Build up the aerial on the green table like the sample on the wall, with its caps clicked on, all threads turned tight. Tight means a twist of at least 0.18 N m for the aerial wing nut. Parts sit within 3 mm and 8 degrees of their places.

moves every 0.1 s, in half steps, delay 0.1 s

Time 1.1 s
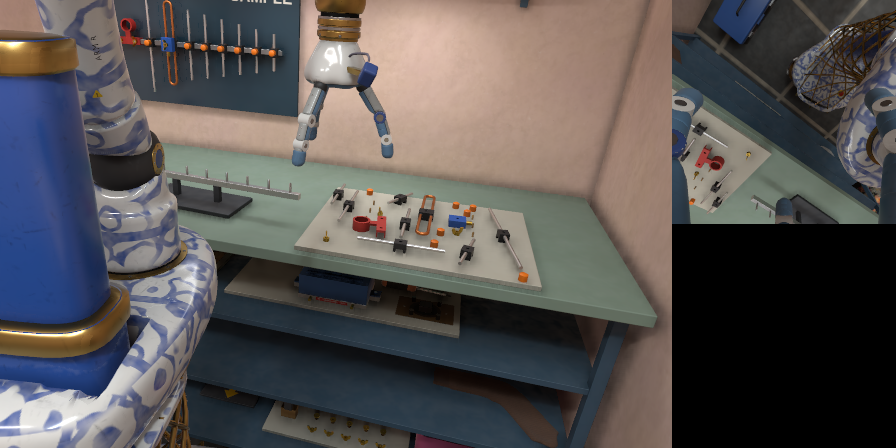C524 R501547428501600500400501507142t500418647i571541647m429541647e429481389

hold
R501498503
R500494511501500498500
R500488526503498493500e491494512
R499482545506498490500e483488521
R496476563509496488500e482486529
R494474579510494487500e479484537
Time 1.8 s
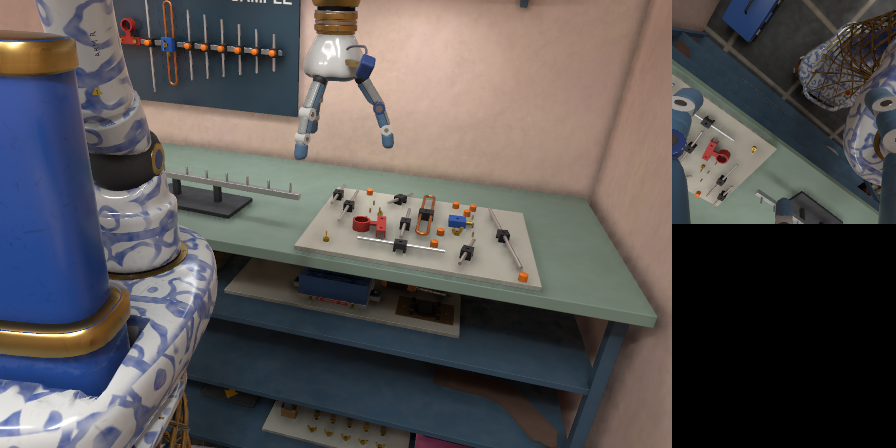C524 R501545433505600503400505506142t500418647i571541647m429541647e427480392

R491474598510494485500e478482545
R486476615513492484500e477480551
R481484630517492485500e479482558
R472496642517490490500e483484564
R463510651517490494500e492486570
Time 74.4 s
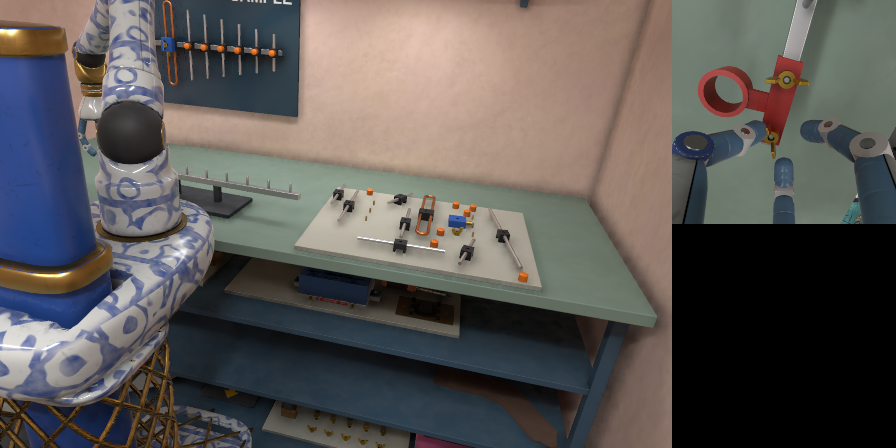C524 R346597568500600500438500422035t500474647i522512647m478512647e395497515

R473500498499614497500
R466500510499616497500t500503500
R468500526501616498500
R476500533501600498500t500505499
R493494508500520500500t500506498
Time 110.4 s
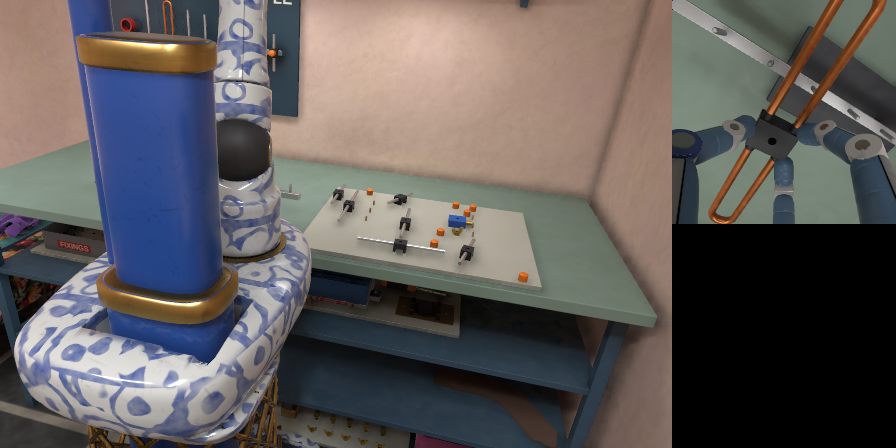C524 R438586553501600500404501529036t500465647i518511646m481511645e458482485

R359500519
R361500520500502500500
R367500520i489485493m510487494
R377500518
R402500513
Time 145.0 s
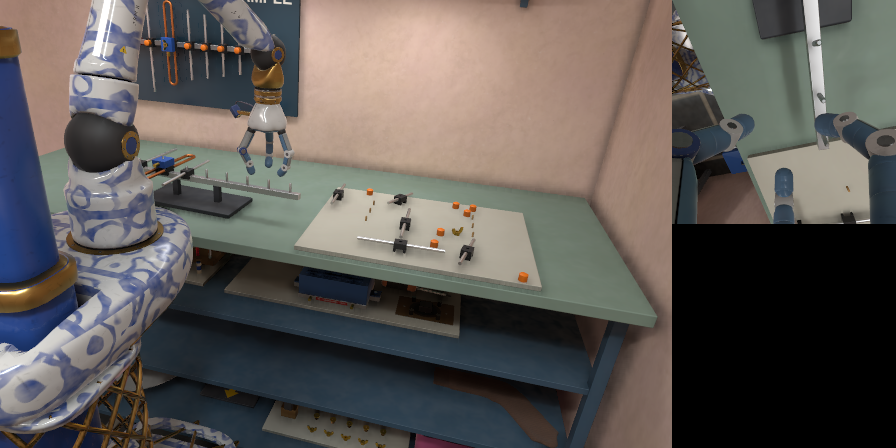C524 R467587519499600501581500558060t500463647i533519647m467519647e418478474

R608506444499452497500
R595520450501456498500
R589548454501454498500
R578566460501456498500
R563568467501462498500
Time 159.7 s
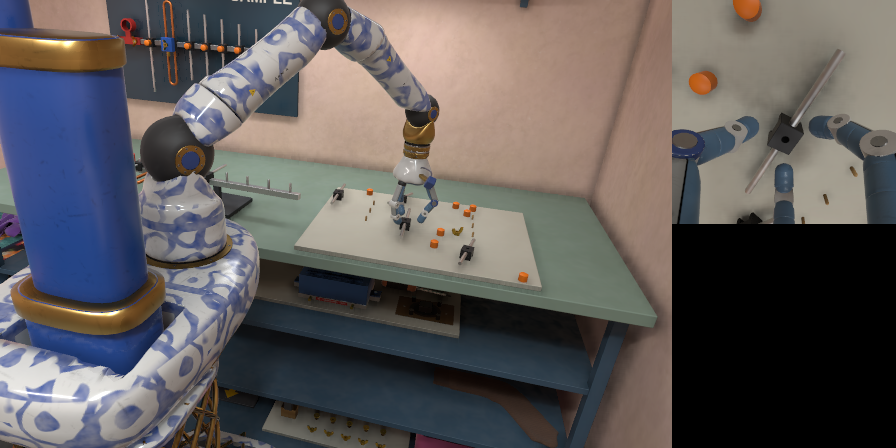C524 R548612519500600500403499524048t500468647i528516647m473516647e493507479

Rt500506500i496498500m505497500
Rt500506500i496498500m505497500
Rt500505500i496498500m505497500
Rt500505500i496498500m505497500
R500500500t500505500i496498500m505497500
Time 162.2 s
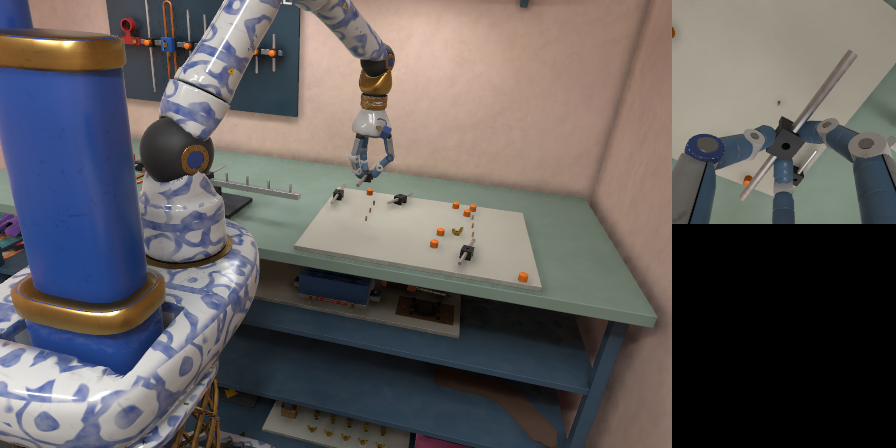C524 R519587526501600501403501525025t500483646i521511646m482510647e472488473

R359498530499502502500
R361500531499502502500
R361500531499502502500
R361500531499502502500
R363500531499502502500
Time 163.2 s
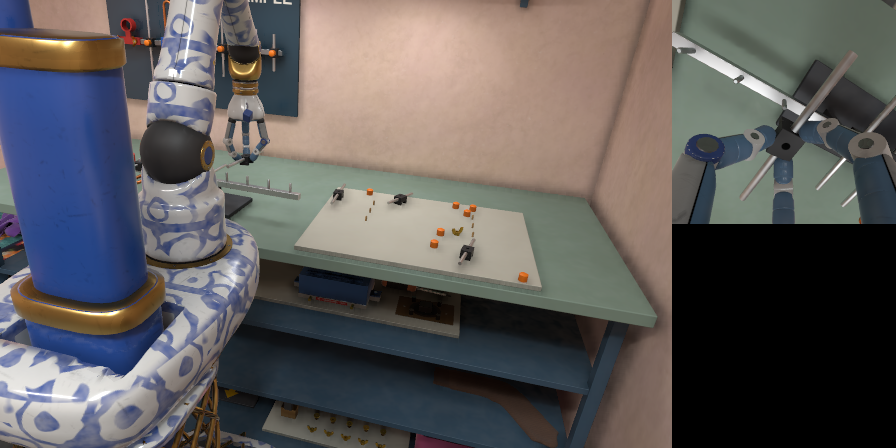C524 R445586543501600500404501530025t500483646i521511646m482510647e445480474

R446500511e478504511
R465500507
R486500503
hold
R500500500
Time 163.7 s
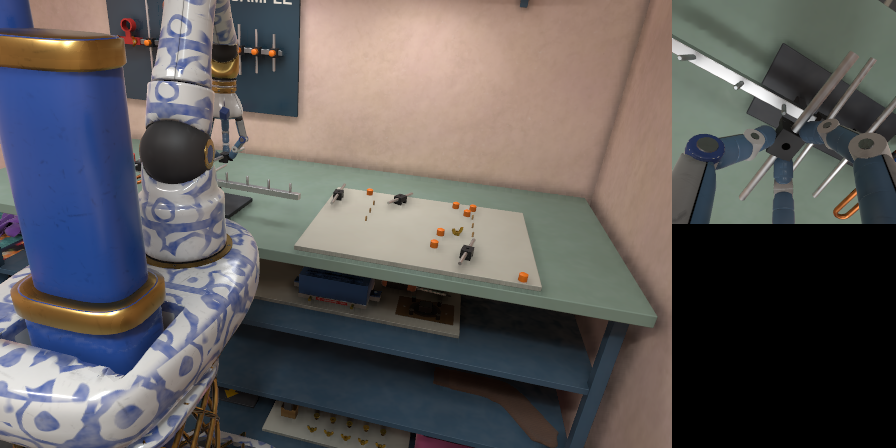C524 R434587545500600500405500530025t500483646i520512646m482510647e440481477

hold
Rm520492490
R501502498
R504508495501498503500
R504510495
R501508496501496503500
R501508496
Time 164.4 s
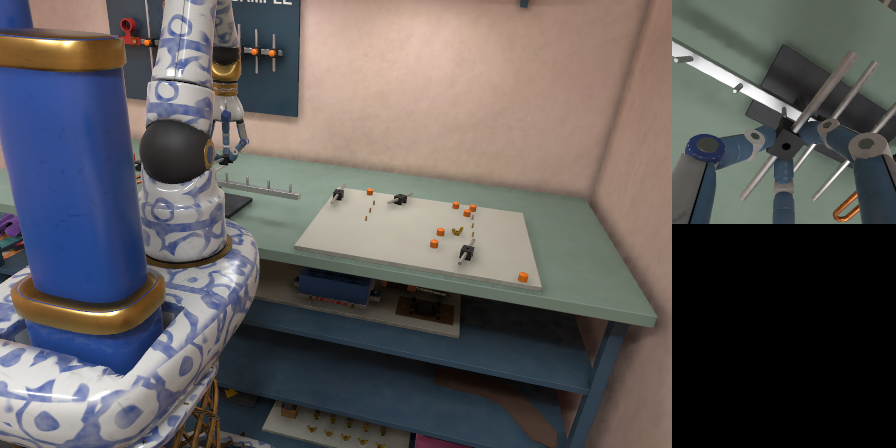C524 R435588544499600500404499529025t500484646i521512646m482510647e441481477

R504510495502498501500
R504510495502498501500
R502510494501496503500
R501510496
R501510496499498502500
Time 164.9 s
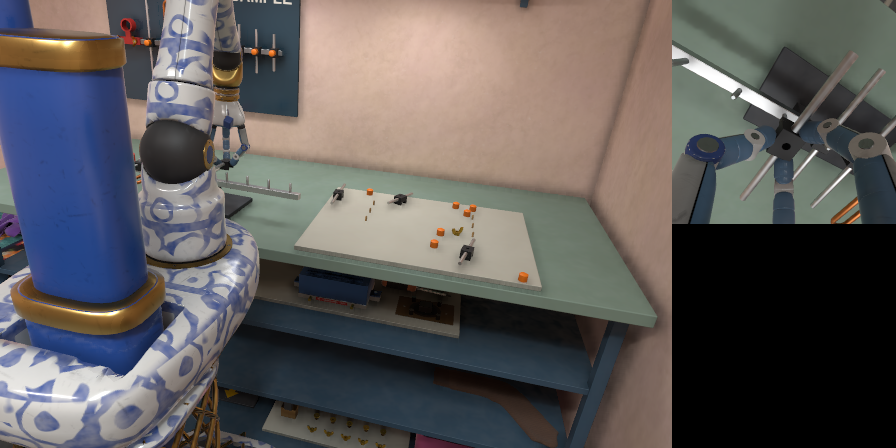C524 R435591543498600501404497526025t500484646i521512646m482510647e442481477

R501510498
R501510498
R500510500
R500510500
R500512500
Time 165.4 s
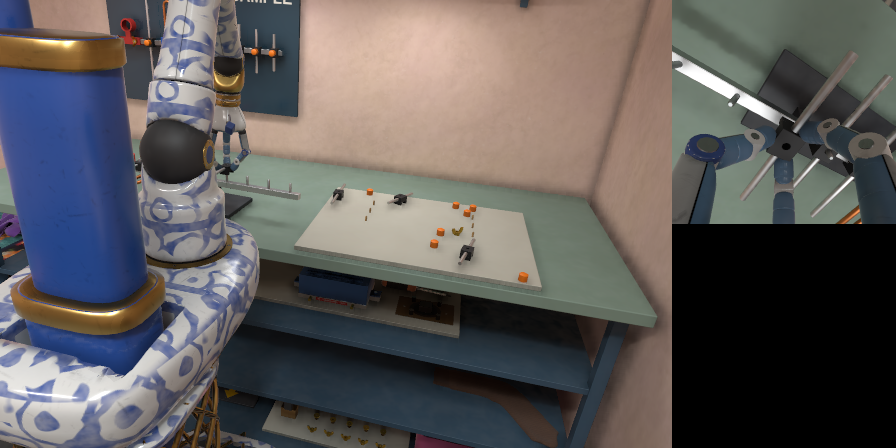C524 R435594543496600501403496525025t500484646i521512646m482510647e442482478

R500512500
R500510500
R500510500
R500510500
R500510500
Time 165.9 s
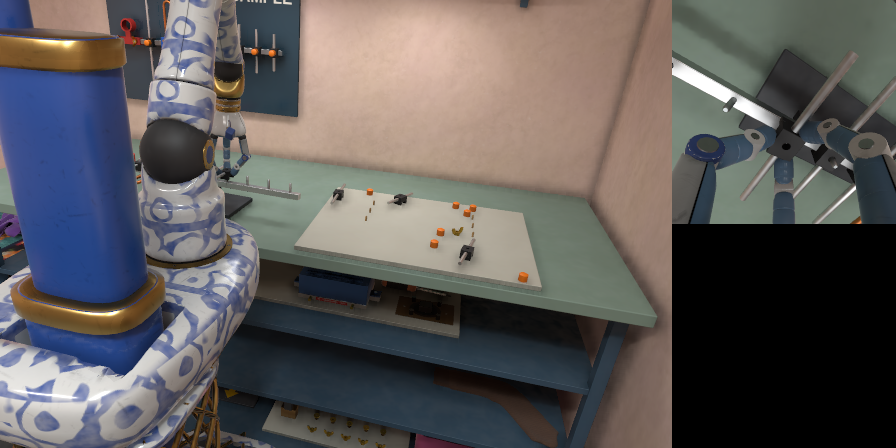C524 R435597543496600501403496525025t500484646i521512646m482510647e442483480

R501510498
R501510498
R500510500
R500510500t500510496i481493492m520493490
R500510500
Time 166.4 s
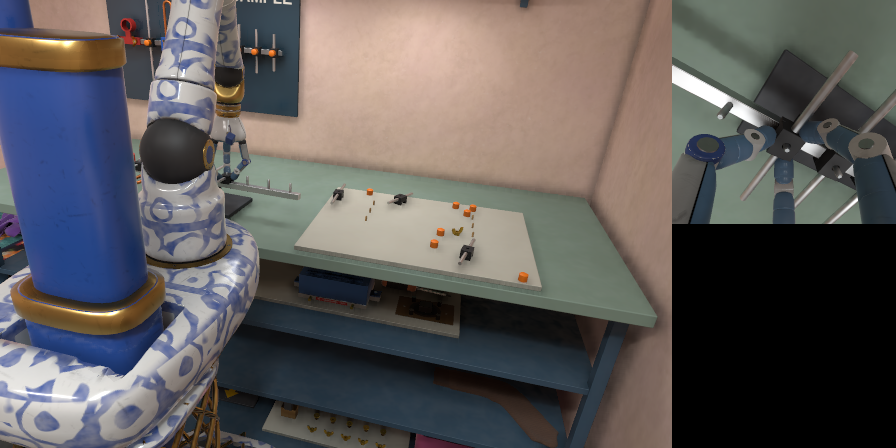C524 R435600543496600501403496525024t500484646i521512646m482510647e442484481

hold
R500500500
R500500500
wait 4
Rt500509496i483494492m518493491
R500498500t500504498i492497497m508497497
Rt500499500i500500501m500500501
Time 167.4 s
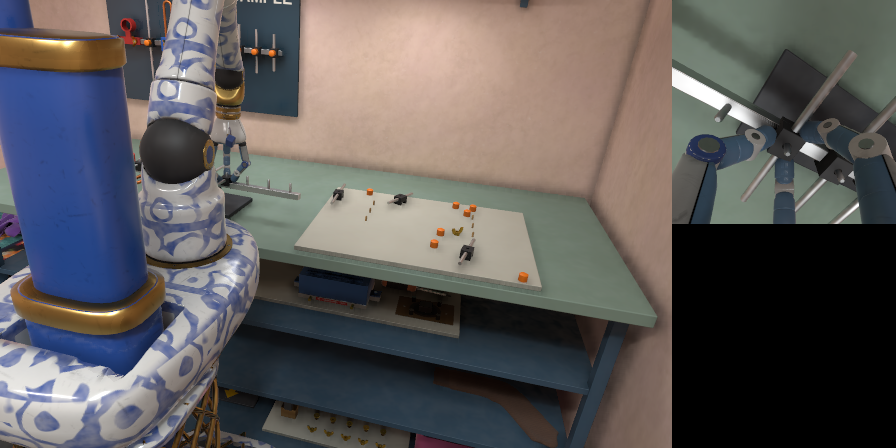C524 R435601543496600501403496525025t500484646i521512646m482511647e443485482

Ri501500500m499500500
Rt500498500i501501500m499501500
Rt500498500i501501499m499501499
Rt500496499i503502499m497502499
R501492498t500495500i503502499m497502499
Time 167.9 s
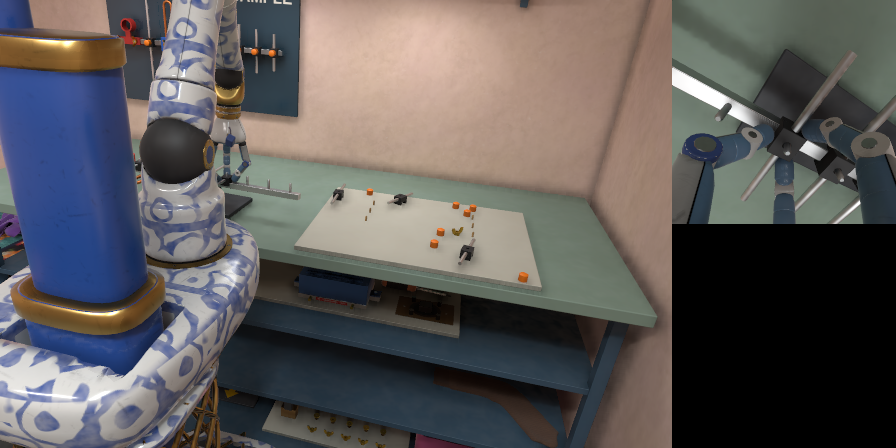C524 R435601543496600501403496525030t500481646i523513647m480512647e442485482

R500476500t500489501i508505500m492504500
R506458502t500485501i511507500m489506500
R519446506t500487500i509505500m490505500
R544452513t500492500i504502500
R579484523500498500500i500499500
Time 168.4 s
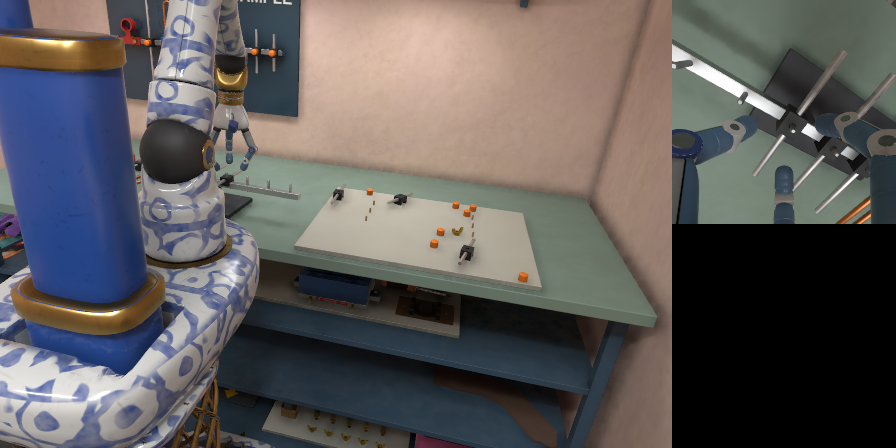C524 R439591544496600501403496525058t500464646i534520646m469518647e443482477

R608512532
R630528537499500497500
R635534539
R638536538
R638536538501498496500
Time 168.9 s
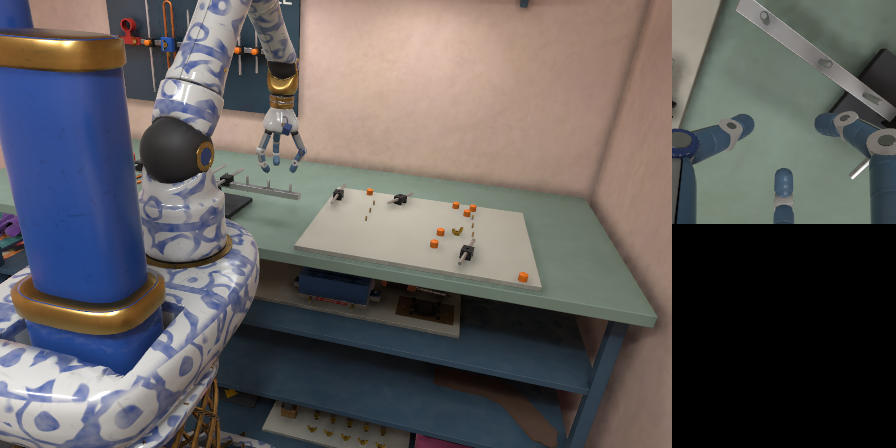C524 R471596553497600500403497524060t500463647i533519646m467519647e455488485

R634534536
R620530535501500496500
R597526528501500496500
R574520521
R548512515
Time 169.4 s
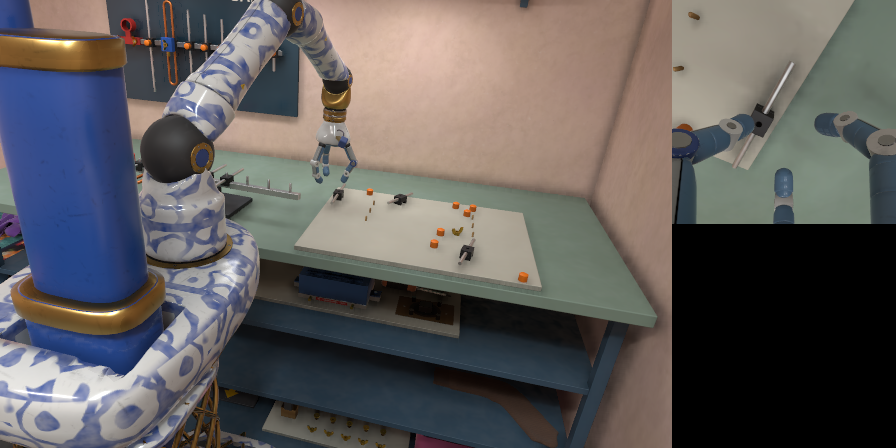C524 R503604561499600499403499524060t500463647i533519646m467519647e471504495

R527506508
R509502504
hold
hold
R500500500
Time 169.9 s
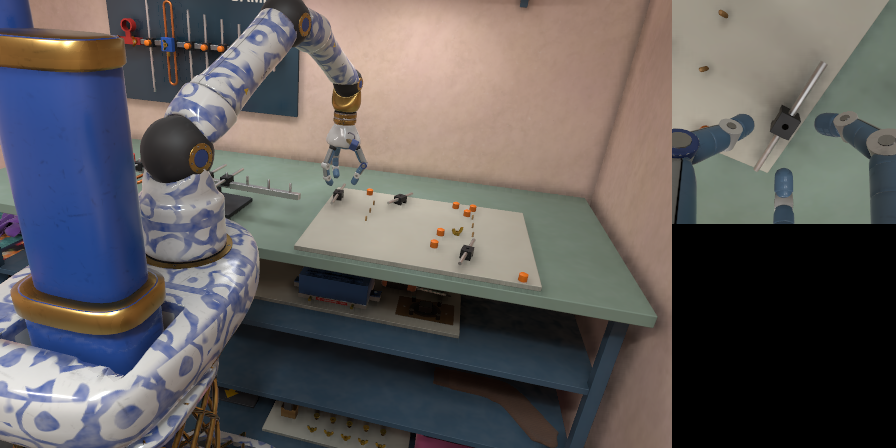C524 R508605563500600500403500524060t500463647i533519646m467519647e475508497

R500506500t500505500i496498500m504498500
R500516500500498500500
R499526502t500505500i496498500m504498500
R497534501t500505500i496498500m504498500
R498532499t500505500i496498500m504498500
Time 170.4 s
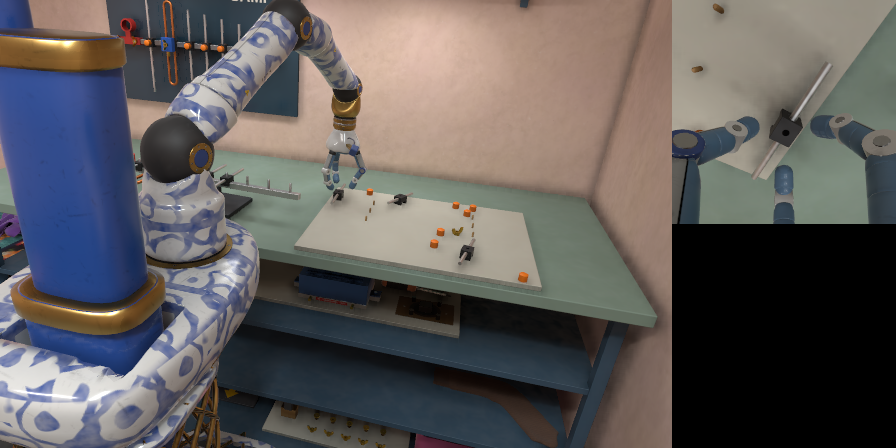C524 R508609563500600500403500523051t500468647i530517646m471517646e475510498

R500526500t500505500i496498500m504498500
R501516498t500505500i496498500m504498500
R500506500t500505500i496498500m504498500
Rt500505500i496498500m504498500
Rt500505500i496498500m504497500
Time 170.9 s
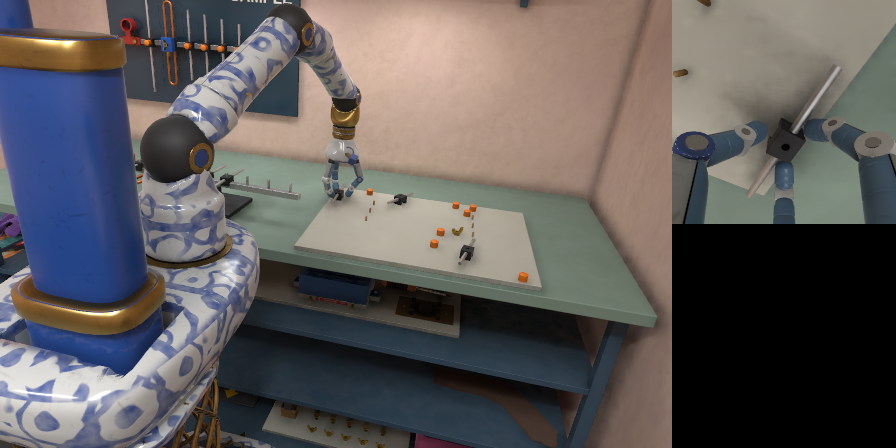C524 R507614563500600500403500523037t500476647i524514646m477514646e476513499

Rt500505500m504497500
Rt500505500i496498500m504497500
Rt500505500i501500500m501500500
Rt500503500m500501500
Rt500504498i494497498m507496497
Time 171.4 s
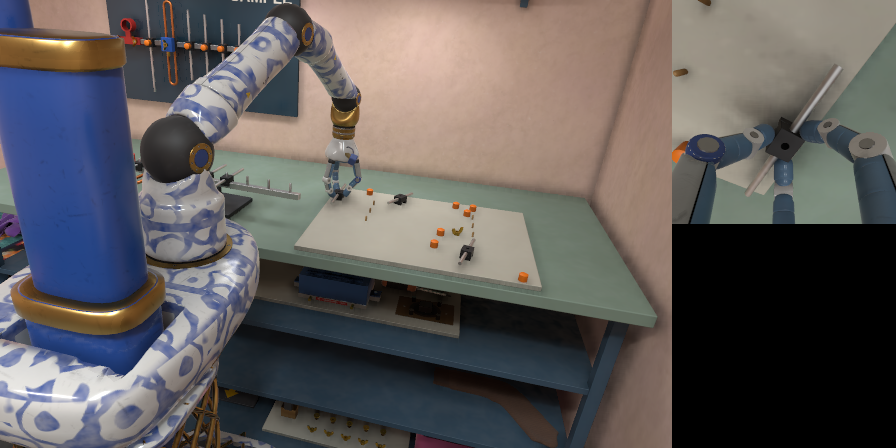C524 R507614563500600500403500523028t500482647i522512647m479512647e476512499

Rt500508495i486492494m514492493
Rt500512494i482490492m518489491
hold
Rt500511495
Ri484492492m516491492
hold
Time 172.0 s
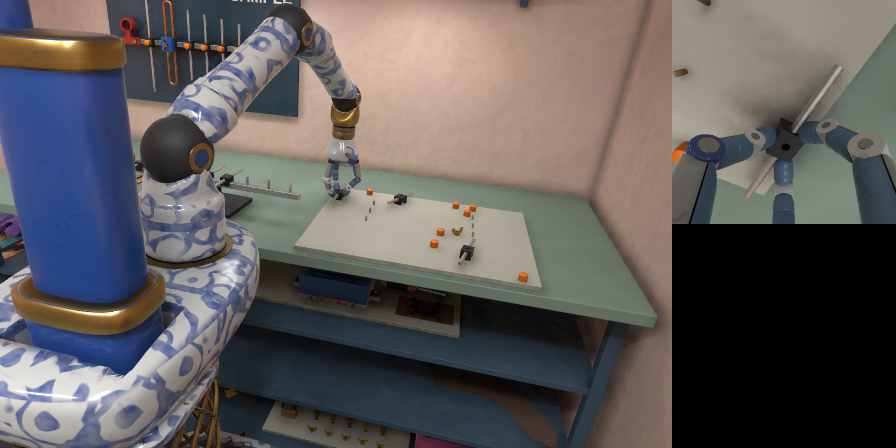C524 R507614563500600500403500523025t500484646i520511646m481510646e476512499

R500492500
R500476500
R500450500
R500416500
R494398500
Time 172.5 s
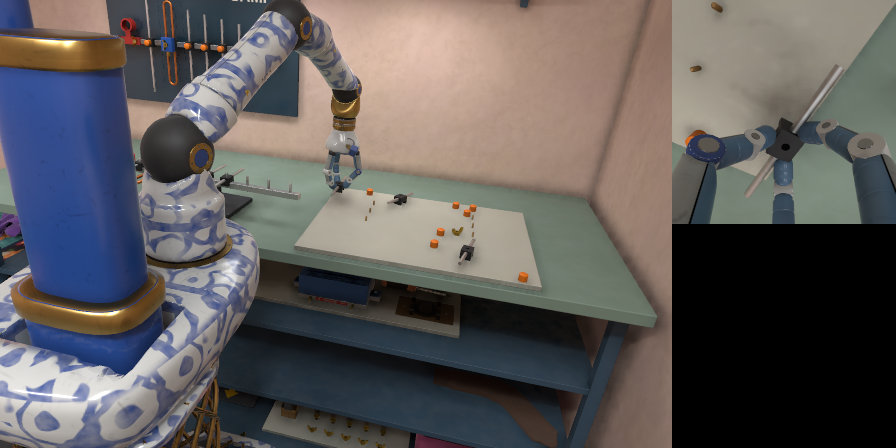C524 R507606563500600500403500523025t500484646i520511646m481510646e475510498

R482402497
R454424490
R417458482498502499500
R386482474e436446472
R367492471497502501500e430450470
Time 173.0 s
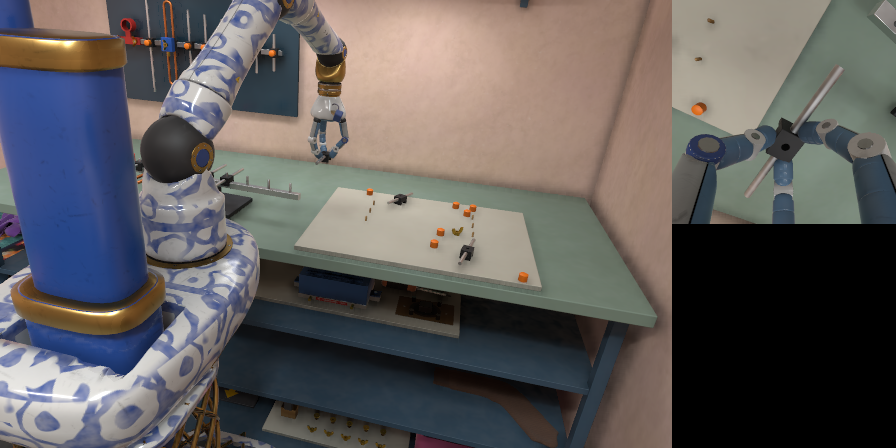C524 R494587560501600501403501524025t500484646i520511646m481510646e467497490

R358498467497504501500
R356500466
R356500466499504502500
R356498466499504502500
R355498468i483493492m517492492
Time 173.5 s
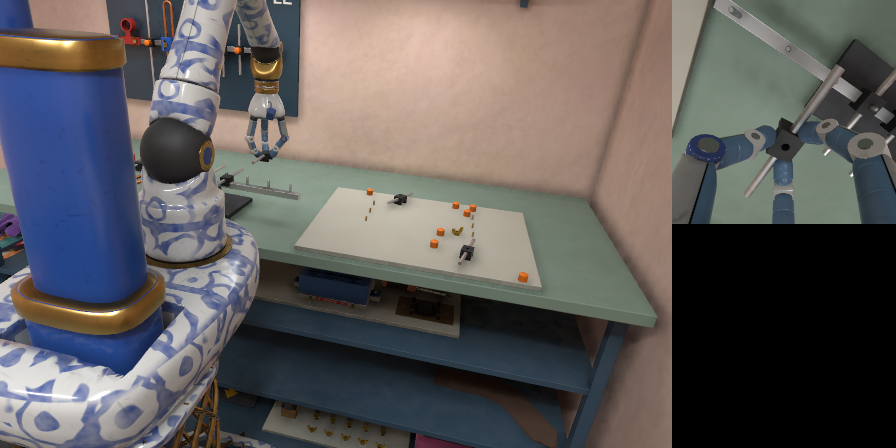C524 R459587552501600501404500526025t500484646i520511646m481510646e449485482

R355500468497502501500
R358500467497504501500
R364500469
R379500473500502500500
R403500479
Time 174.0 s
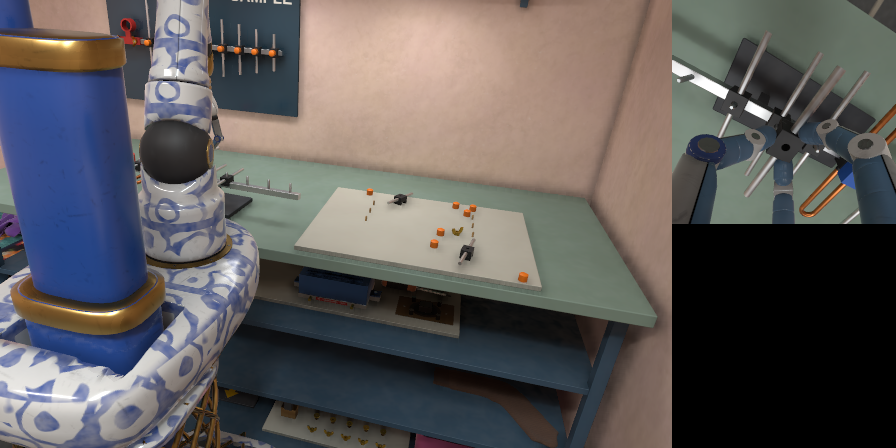C524 R416587543501600500404501529025t500484646i520512646m481510646e436482477

R429500483499502502500
R452500490
R472498495
R488498497
hold
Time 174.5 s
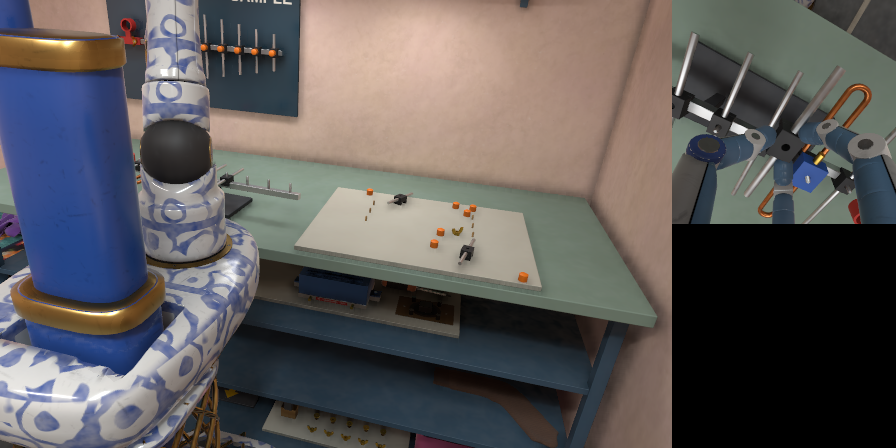C524 R401586540500600500405500530025t500484646i520512646m481510646e430482477

R500500500
hold
R500500500m518493492 B501497500
B503488500
B507475500
